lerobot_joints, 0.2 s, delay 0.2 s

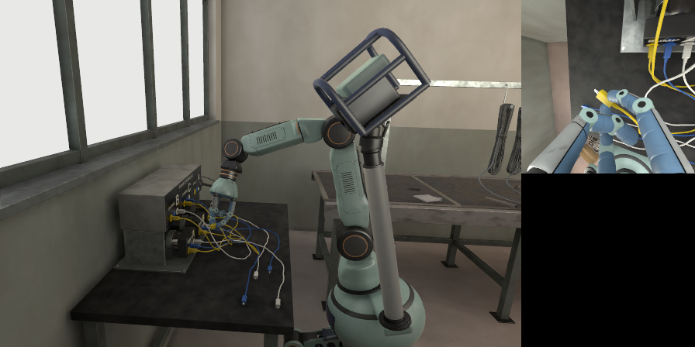R joints 6 -7 104 28 62 102, 451 54 179, 21 36 -91, -44 -79 -42, 19, tips 0 28 102, 12 0 148, -12 2 148. Torso joints 45. Base. Camera 253 1047 599, 5 -97 -24, -100 -6 3
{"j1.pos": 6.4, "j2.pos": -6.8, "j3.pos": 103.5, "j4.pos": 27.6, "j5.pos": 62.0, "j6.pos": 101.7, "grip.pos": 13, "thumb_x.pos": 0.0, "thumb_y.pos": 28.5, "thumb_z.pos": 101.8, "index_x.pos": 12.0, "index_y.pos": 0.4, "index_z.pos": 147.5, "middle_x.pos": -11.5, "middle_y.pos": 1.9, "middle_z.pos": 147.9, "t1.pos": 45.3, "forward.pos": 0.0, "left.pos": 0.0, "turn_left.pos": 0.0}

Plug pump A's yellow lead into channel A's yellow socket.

{"j1.pos": 19.7, "j2.pos": -4.3, "j3.pos": 99.1, "j4.pos": 30.0, "j5.pos": 63.6, "j6.pos": 103.9, "grip.pos": 3, "thumb_x.pos": 0.0, "thumb_y.pos": 28.4, "thumb_z.pos": 101.9, "index_x.pos": -5.2, "index_y.pos": 0.0, "index_z.pos": 139.6, "middle_x.pos": 6.0, "middle_y.pos": -0.7, "middle_z.pos": 139.7, "t1.pos": 45.3, "forward.pos": 0.1, "left.pos": 0.0, "turn_left.pos": 0.0}
